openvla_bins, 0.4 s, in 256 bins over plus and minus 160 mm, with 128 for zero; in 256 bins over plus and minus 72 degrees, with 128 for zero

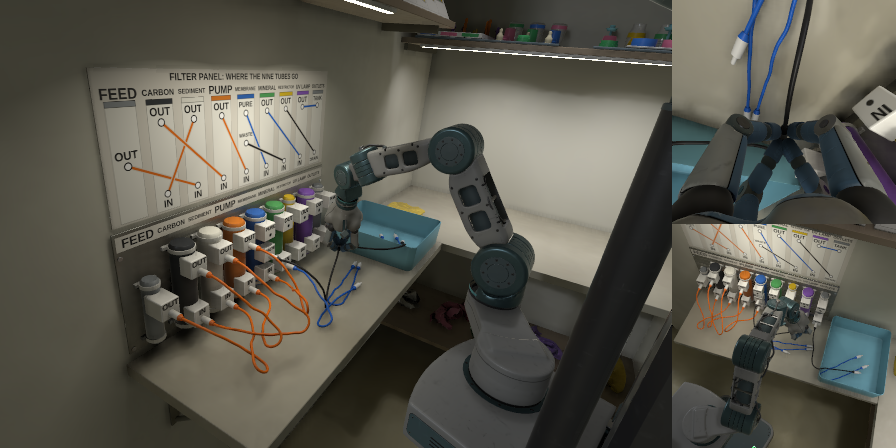R 10 61 1188, -11 73 68, -68 -55 48, 6, tips 0 -17 155, 18 0 156, 0 7 150, -10 0 152. Base. Camera 1472, 8 -91 -40

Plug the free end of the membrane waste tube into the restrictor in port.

107 131 97 140 75 112 0 128 138 118 116 128 110 128 115 113 141 128 111 128 128 128
